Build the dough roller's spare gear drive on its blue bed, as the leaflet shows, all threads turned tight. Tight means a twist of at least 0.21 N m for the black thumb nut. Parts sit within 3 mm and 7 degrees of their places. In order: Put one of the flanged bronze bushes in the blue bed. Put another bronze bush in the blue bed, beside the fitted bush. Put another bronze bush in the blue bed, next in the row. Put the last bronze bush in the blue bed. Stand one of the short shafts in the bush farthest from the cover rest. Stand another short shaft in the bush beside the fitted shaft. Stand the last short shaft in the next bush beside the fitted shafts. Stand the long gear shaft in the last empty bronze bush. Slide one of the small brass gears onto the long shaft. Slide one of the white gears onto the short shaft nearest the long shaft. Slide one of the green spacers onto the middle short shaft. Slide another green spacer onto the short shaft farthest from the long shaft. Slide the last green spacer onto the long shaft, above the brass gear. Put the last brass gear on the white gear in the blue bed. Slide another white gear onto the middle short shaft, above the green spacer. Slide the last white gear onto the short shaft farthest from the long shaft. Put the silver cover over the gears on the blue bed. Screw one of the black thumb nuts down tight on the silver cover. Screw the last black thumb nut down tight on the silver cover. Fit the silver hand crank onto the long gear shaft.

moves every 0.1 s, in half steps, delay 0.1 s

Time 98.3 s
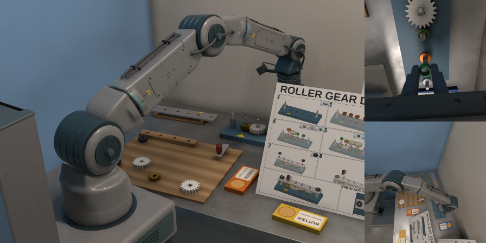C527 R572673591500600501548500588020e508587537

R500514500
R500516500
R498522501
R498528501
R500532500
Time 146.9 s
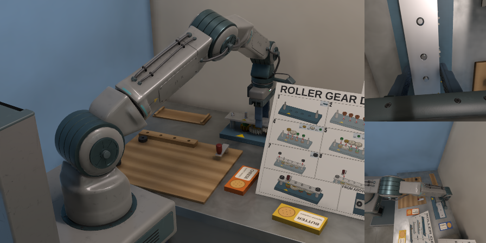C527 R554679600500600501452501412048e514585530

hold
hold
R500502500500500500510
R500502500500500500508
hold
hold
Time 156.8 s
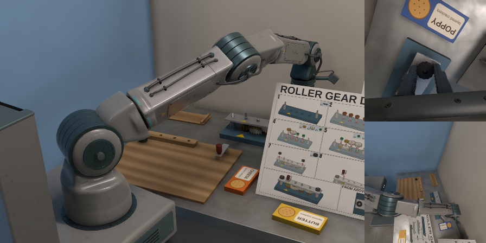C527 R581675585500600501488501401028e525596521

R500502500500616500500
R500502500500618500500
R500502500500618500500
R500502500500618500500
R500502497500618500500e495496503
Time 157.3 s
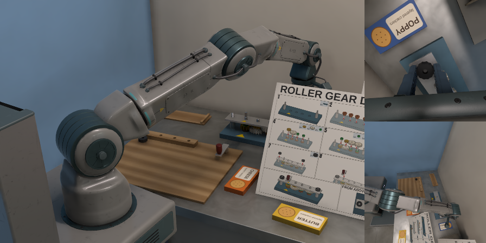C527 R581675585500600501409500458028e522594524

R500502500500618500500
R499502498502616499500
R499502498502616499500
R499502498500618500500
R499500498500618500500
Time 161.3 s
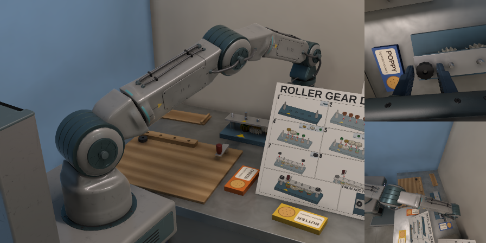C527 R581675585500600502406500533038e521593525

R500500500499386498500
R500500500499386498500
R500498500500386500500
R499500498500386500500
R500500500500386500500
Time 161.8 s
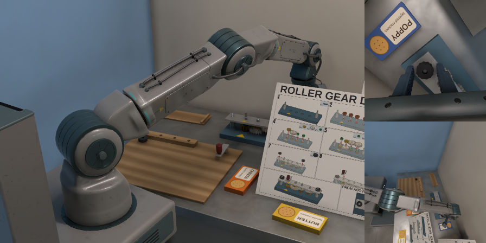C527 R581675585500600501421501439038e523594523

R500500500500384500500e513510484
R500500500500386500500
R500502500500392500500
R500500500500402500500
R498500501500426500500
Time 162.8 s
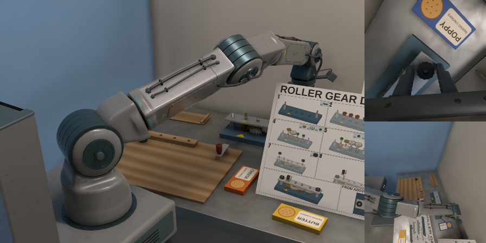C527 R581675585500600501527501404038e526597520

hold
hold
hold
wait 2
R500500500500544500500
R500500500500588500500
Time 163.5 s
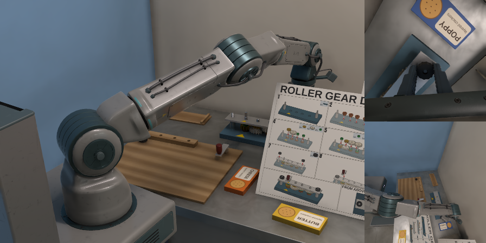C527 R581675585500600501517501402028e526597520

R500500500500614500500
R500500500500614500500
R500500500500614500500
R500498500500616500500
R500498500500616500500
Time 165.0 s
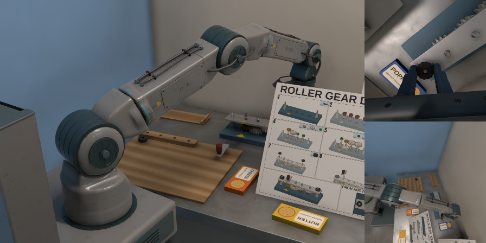C527 R582676585500600501470499595028e519593528

R497498500502614499500
R497498500500616500500
R497498500501616502500
R497498500503614500500
R498498501502614499500
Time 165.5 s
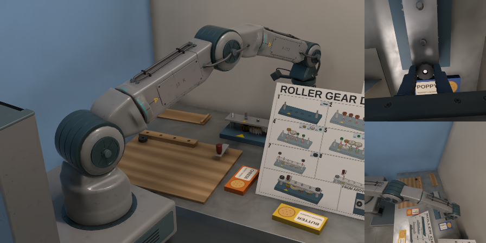C527 R582676585500600501564499577028e516593532

R498498501500614500500
R498498501500614500500
R498498501502608499500
R498498501502598499500
R498498501500574500500
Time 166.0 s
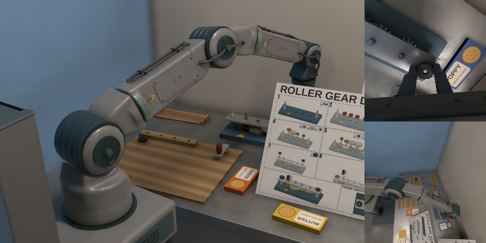C527 R582676585500600501600500492028e513593535

R498498501500548500510
R498498501500524500500
hold
hold
R502500496500492500500
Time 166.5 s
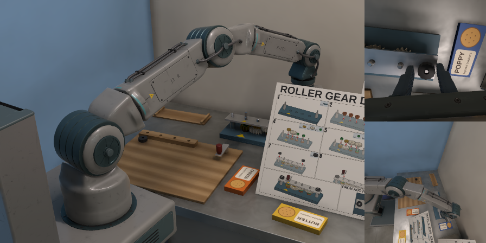C527 R581675586500600501595500470038e512594536

R502500496500456500500
R502500499500414500500
R500500500500390500500
R500500500500386500500
R499500498500386500500
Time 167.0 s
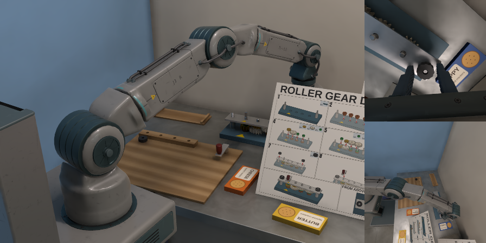C527 R581675585500600501593500538038e514593534

R500500500500384500500
R500500500500384500500
R500500500500386500500
R500500500500386500500e514500482
R498500501500386500500
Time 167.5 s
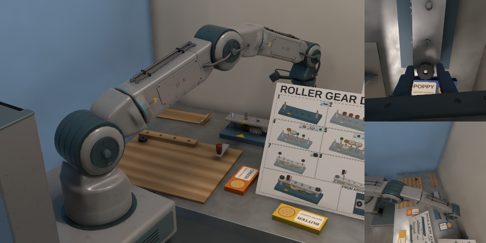C527 R581676585500600501518499598038e517592530

R500500500500384500500
R500500500500384500500
R500500500500386500500
R500500500500386500500
R500500500499386498500
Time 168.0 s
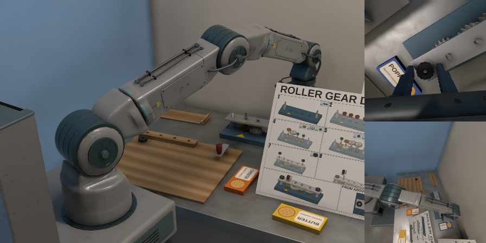C527 R581676585500600501426499568038e520593527

R498500501499386498500
R500500500500386500500
R500500500500384500500
R500500500500384500500
R500500500500386500500
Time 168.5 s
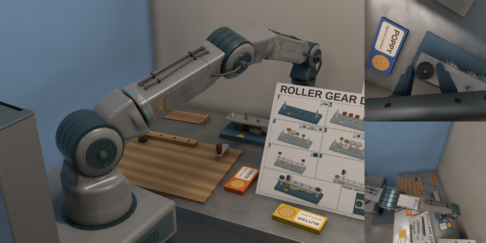C527 R581676585500600501404500474038e522594524

R500500500500386500500
R500500500499386498500
R500500500499386498500
R498500501500386500500e511510485
R500500500500392500500
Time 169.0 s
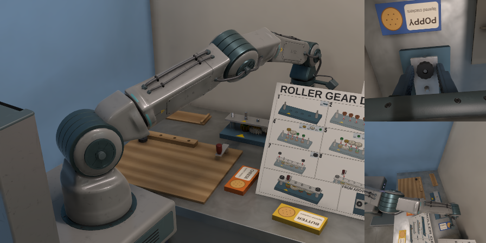C527 R581676586500600501470501405038e525596521

R500500497500402500500
R500498500500426500500
R500500500500452500500
R500500500500476500500
hold
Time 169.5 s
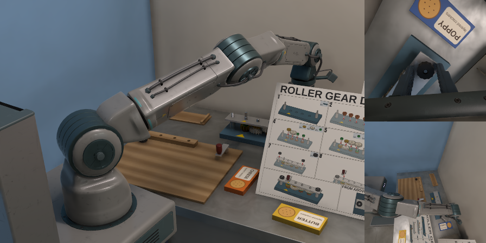C527 R581676585500600501527501404038e526597519

hold
R500500500500502500479
hold
hold
hold
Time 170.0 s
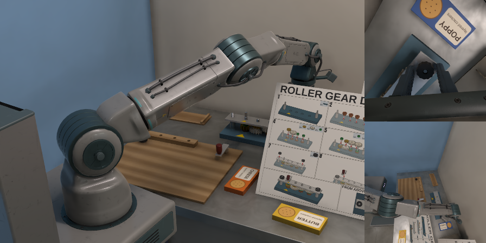C527 R581676585500600501527501404038e526597519

hold
hold
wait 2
R500500500500544500500
R500500500500588500500
R500500500500612500500
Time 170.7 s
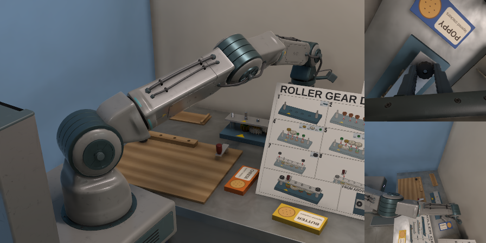C527 R581676585500600501508501400028e525596520

R500500500500614500500
R500500500500616500500
R500500500500616500500
R500500500500614500500
R500500497500614500500
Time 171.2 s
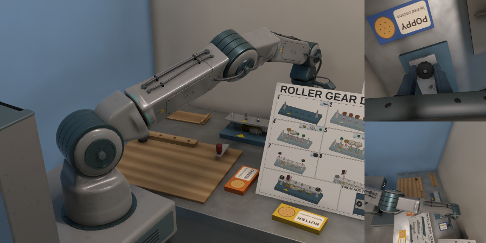C527 R581676585500600501420501440028e523595523

R500500497500616500500
R500500497500616500500e495496506
R500500497500616500500
R499500498500614500500
R499500498500614500500
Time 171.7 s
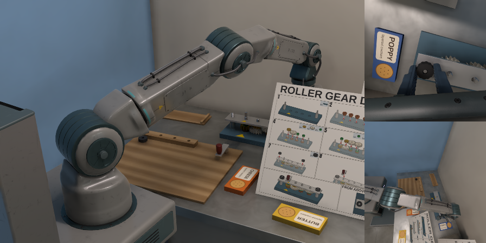C527 R582676585500600501406500535028e521594526

R499500498500614500500
R499500498500616500500
R499500498502616499500
R497500500502614499500
R497500500500614500500
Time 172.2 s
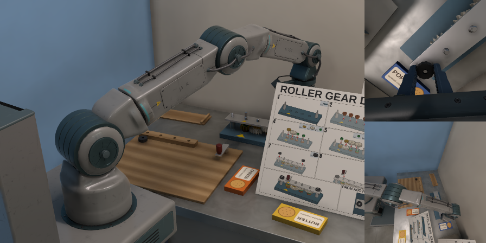C527 R582676585500600501480499598028e518593529

R497500500501614502500
R497500500501616502500
R497500500500616500500
R497500500500614500500
R498500501502614499500
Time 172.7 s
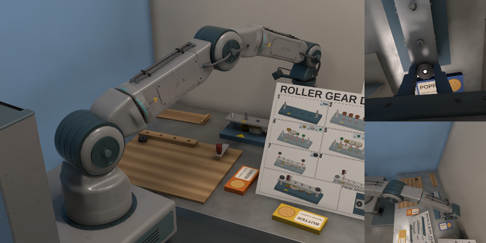C527 R582676585500600501572500570028e515593533

R498500501502614499500
R498500501500608500500
R498498501500598500500
R498498501500574500500
R498498501500548500510
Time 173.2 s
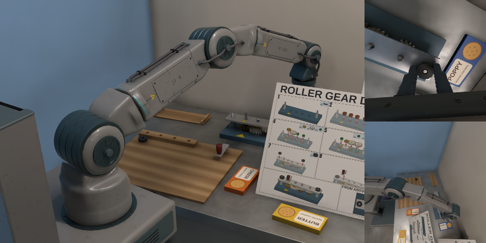C527 R582676585500600501599500485028e513594535

R498498501500524500500
hold
hold
R502500499500492500500
R503500498500456500500
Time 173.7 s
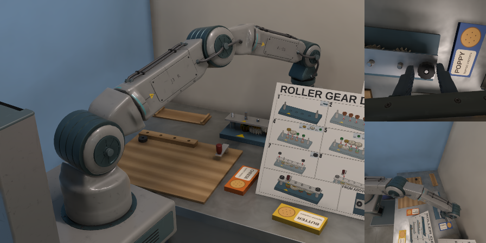C527 R581676586500600501595501470038e512594536

R502502499500414500500
R502500499500390500500
R500500500500384500500
R499498498500386500500
R499500498500386500500e513494481
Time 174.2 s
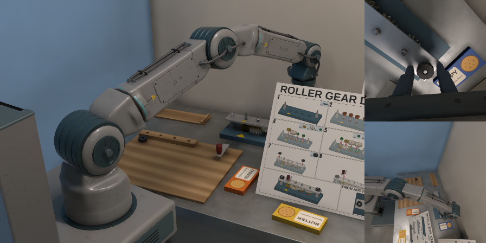C527 R582676585500600501588500547038e515593533

R500500500500384500500
R502502499500384500500
R500500500500386500500
R497500502500386500500
R498500501500386500500
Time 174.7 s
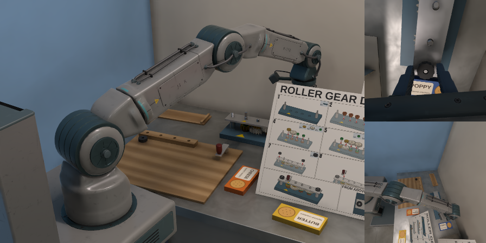C527 R582676585500600501508499600038e518593529

R500500500500386500500
R500500500500384500500
R500500500500384500500
R500500500500386500500
R500500500499386498500
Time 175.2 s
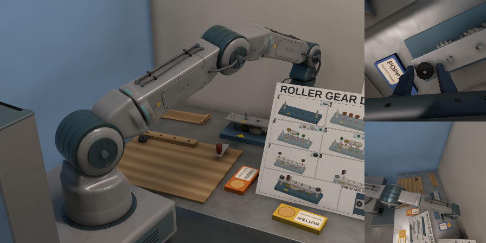C527 R581676585500600501420499560038e520593526

R500500500499386498500
R498500501500384500500
R500500500500386500500
R502500499500386500500
R500500500500386500500
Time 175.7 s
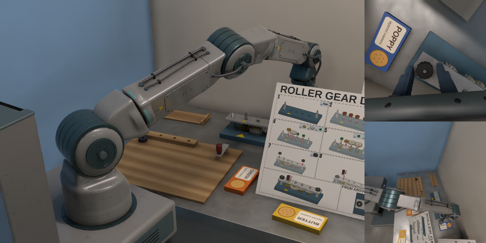C527 R581676585500600501406500465038e523594523

R500500500499384498500
R500500500499384498500
R498500501500386500500e512510486
R500500500500392500500
R502500499500404500500
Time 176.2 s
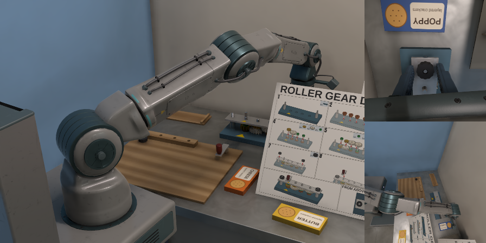C527 R581676586500600501480501402038e525596520

R500498500500426500500
R500500500500452500500
R500500500500476500500
hold
hold
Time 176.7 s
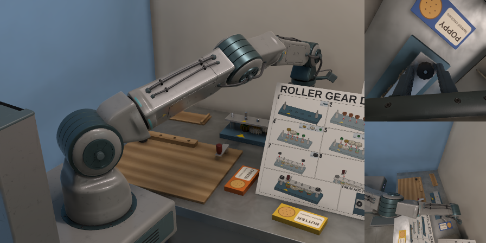C527 R582676585500600501527501404038e526597519

R500500500500502500479
hold
hold
hold
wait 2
R498500501500544500500
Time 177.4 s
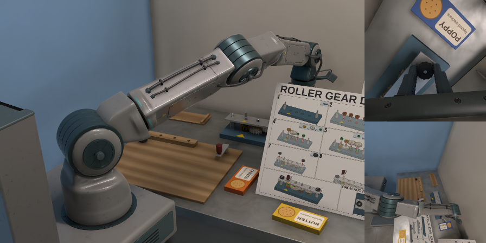C527 R582676585500600501527501404028e526597519

R498500501500588500500
R498500501500612500500
R498500501500614500500
R498500501500616500500
R498500501500616500500
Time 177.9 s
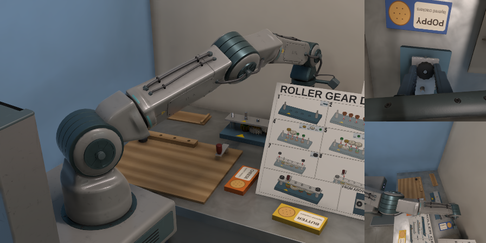C527 R582676585500600501450501413028e524595522

R498500501500614500500
R498500501502614499500
R498500501502614499500
R498500501502616499500e496496508
R498500501500616500500
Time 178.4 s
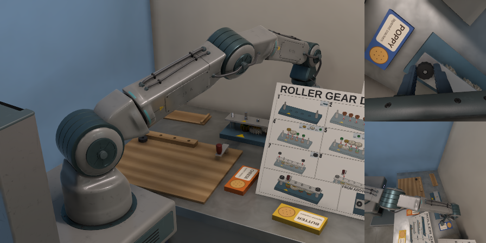C527 R582676585500600501400500495028e522594525

R498500501500616500500
R498500501500614500500
R498500501502614499500
R498500501502614499500
R498500501500616500500
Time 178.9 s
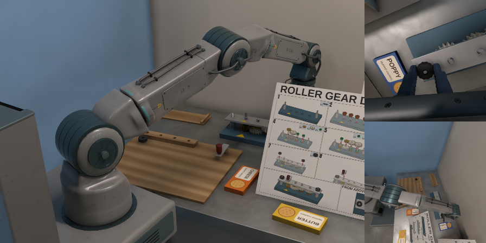C527 R582676585500600501443500582028e519593528

R498500501501616502500
R498500501501614502500
R498500501500614500500
R498500501502616499500
R498500501502616499500
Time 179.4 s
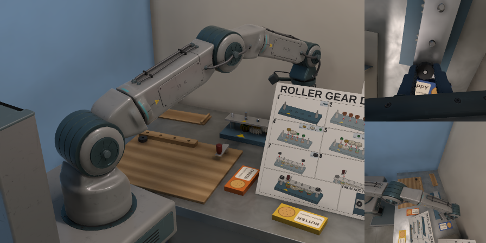C527 R582676585500600500538500592028e516593531

R497500500502614499500
R497500500502614499500
R497500500502614499500
R498500501502608499500
R498500501500598500500
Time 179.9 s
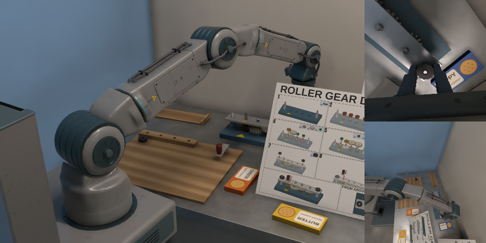C527 R582676585500600501598500518028e514593535

R498500501500574500500
R497500500500548500510
R497500500500524500500
hold
hold
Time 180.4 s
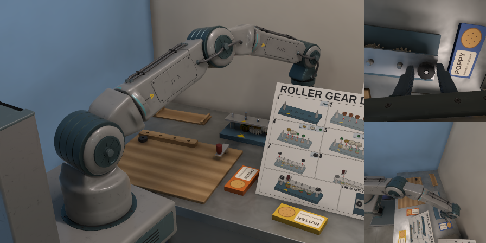C527 R581676586500600501595500470038e512594536

R503500498500492500500
R503500498500456500500
R502500499500414500500
R500500500500390500500
R500498500500386500500
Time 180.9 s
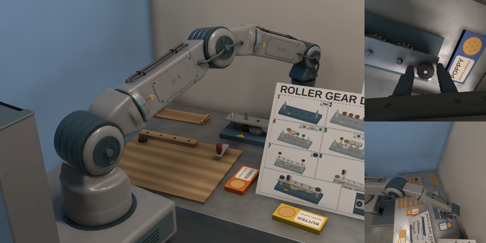C527 R582676585500600501600500509038e514593534

R500500500500386500500
R500500500500384500500
R500500500500384500500e516498481
R502500499500386500500
R502500499500386500500
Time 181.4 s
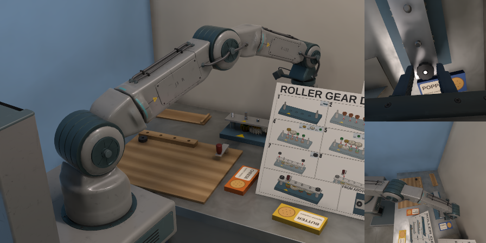C527 R581676585500600501546499589038e517593530

R498500501500386500500
R497500502500384500500
R498500501500384500500
R500500500500386500500
R500500500499386498500
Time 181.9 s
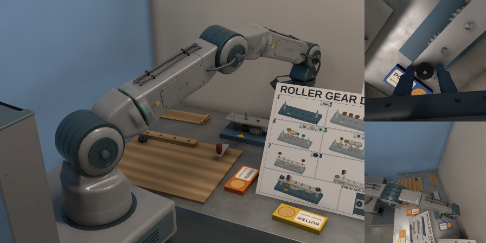C527 R581676586500600501450499586038e520593527

R499500498499386498500
R500500500500384500500
R502500499498386501500
R500500500500386500500
R498500501499386498500
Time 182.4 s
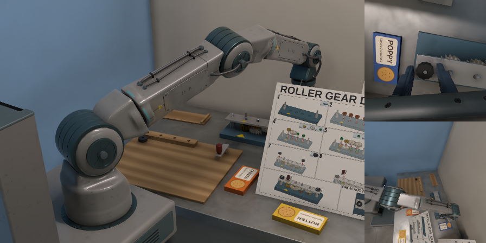C527 R581676585500600501400500504038e522594524

R500498500499384498500
R500500500500384500500
R500500500500386500500
R500500497500386500500
R500500500500386500500
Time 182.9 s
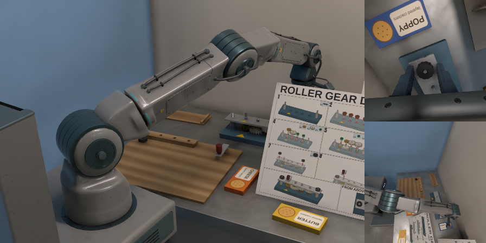C527 R581676585500600501443501418038e524595522

R500500500500392500500e514512488
R500500500500402500500
R500500500500426500500
R500500500500452500500
R500500500500476500500
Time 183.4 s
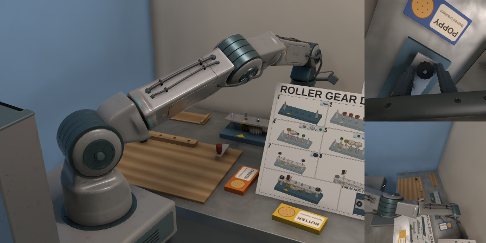C527 R581676585500600501521501402038e526597519

hold
hold
R498500501500502500479
hold
hold
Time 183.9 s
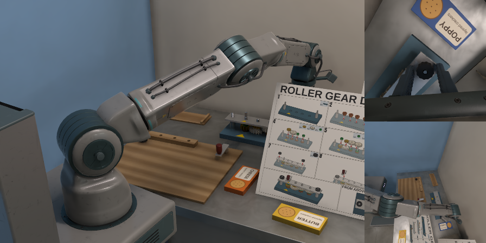C527 R581676585500600501527501404028e526597519

hold
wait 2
R500500500500546500500
R500500500500592500500
R500500500500616500500
R500500500500616500500
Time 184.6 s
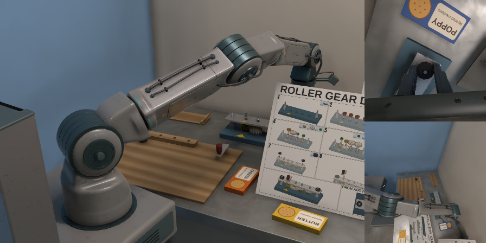C527 R581676585500600501487501401028e525596521

R500500500500616500500
R500500500500618500500
R500500500500618500500
R500500500500618500500
R500500500500618500500
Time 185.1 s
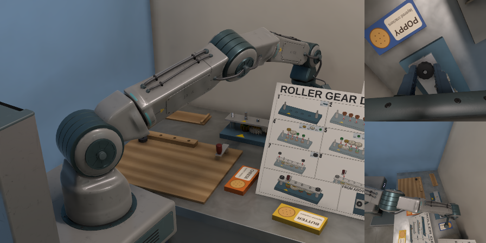C527 R581676585500600501408500460028e522595524

R499500498500618500500
R499500498500616500500
R499500498500616500500e493496507
R497500500500618500500
R497500500500618500500
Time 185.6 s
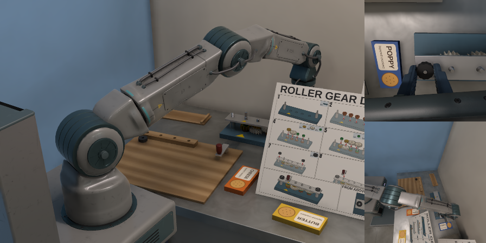C527 R582676585500600501418500557028e520594527

R497500500500618500500
R497500500500618500500
R497500500501618502500
R497500500502616499500
R497500500502616499500
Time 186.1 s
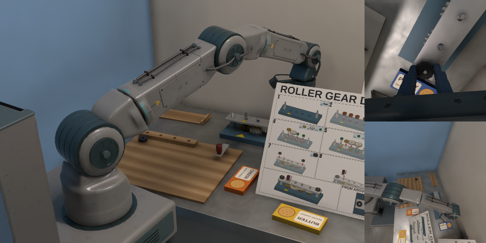C527 R582676585500600501507499600028e517593530

R497500500502618499500
R497500500501618502500
R498500501501618502500
R498500501502618499500
R498500501502618499500
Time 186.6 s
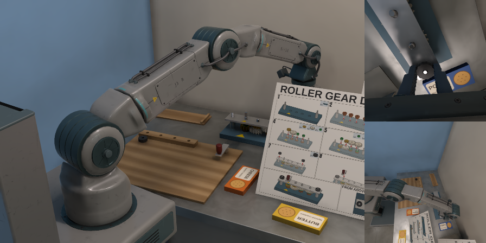C527 R582676585500600501589500546028e514594534

R498500501500612500500
R499500498500604500500
R498500497500578500500
R497500500500552500500
R499500498500528500500
